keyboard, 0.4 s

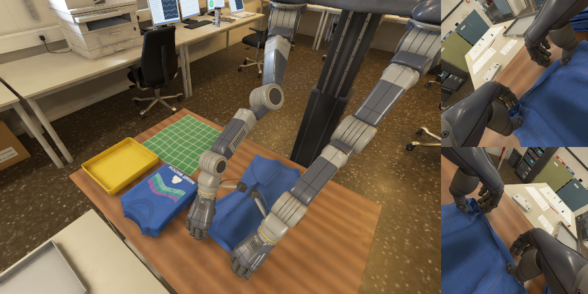R -39 691 344, 2 100 5, -34 5 -94, 24, tips 15 27 125, 21 67 125, 4 67 125, -12 67 122, -27 69 109. L 80 690 249, 4 100 3, 84 -5 53, 25, tips 15 -27 124, 21 -67 125, 4 -67 125, -12 -68 122, -28 -69 109. Base. Camera 1514, 1 68 73, 100 -1 0

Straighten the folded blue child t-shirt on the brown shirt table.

R> a2 r9 k2 j1 z11 thumb 0 -6 0 index 0 6 0 middle 0 6 0 ring 0 6 0 little 0 6 0 L> r10 s1 k1 j2 z10 thumb 0 3 0 index 0 -5 0 middle 0 -4 0 ring 0 -4 0 little 0 -4 0
